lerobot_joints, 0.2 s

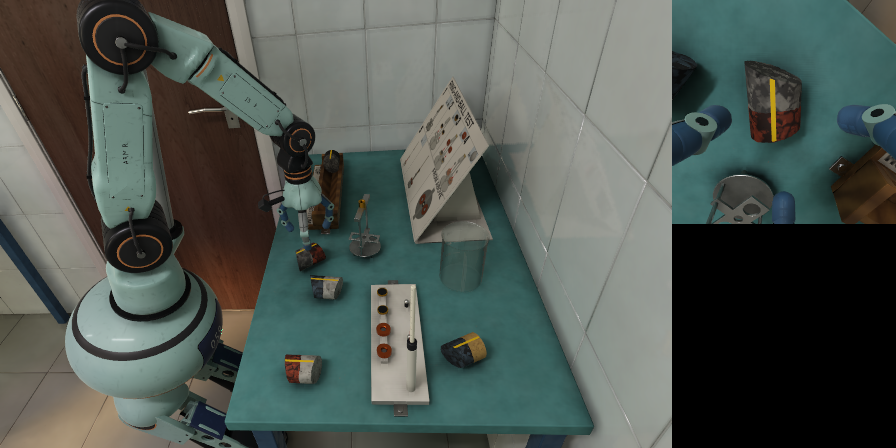R joints -29 1 132 -8 39 -60, 266 156 910, 0 0 -100, -9 100 0, 81, tips 0 -48 147, 42 24 146, -42 24 146. Torso joints 203. Base. Camera 440 -637 1545, -10 79 -61, 99 6 -9
{"j1.pos": -29.5, "j2.pos": 0.5, "j3.pos": 132.2, "j4.pos": -8.2, "j5.pos": 38.8, "j6.pos": -59.8, "grip.pos": 57, "thumb_x.pos": 0.0, "thumb_y.pos": -47.9, "thumb_z.pos": 146.6, "index_x.pos": 41.9, "index_y.pos": 24.2, "index_z.pos": 146.1, "middle_x.pos": -42.1, "middle_y.pos": 24.0, "middle_z.pos": 146.3, "t1.pos": 202.5, "forward.pos": 0.0, "left.pos": 0.0, "turn_left.pos": 0.0}

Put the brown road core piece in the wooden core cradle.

{"j1.pos": -28.7, "j2.pos": 0.3, "j3.pos": 132.6, "j4.pos": -8.7, "j5.pos": 38.6, "j6.pos": -60.3, "grip.pos": 57, "thumb_x.pos": 0.0, "thumb_y.pos": -48.0, "thumb_z.pos": 146.5, "index_x.pos": 41.6, "index_y.pos": 23.9, "index_z.pos": 146.1, "middle_x.pos": -42.5, "middle_y.pos": 24.5, "middle_z.pos": 146.2, "t1.pos": 202.5, "forward.pos": 0.1, "left.pos": 0.0, "turn_left.pos": 0.0}
